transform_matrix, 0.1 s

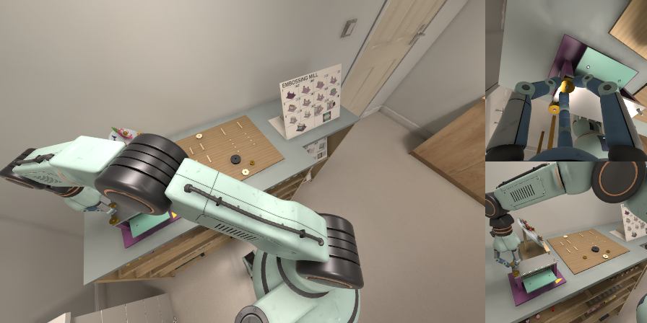R 431 503 123, 0 0 -100, -3 -100 0, 20, tips 0 -17 146, 17 10 146, -16 6 146. Base. Camera 32 176 691, 50 -27 -82, -47 -88 0
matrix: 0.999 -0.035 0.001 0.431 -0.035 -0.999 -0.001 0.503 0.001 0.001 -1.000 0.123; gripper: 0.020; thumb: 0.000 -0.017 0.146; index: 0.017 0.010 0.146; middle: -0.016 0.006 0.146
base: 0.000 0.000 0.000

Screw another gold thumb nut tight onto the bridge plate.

matrix: 0.998 -0.057 0.000 0.433 -0.057 -0.998 -0.001 0.502 0.000 0.001 -1.000 0.122; gripper: 0.005; thumb: 0.000 -0.006 0.141; index: 0.003 0.006 0.141; middle: -0.004 -0.002 0.139
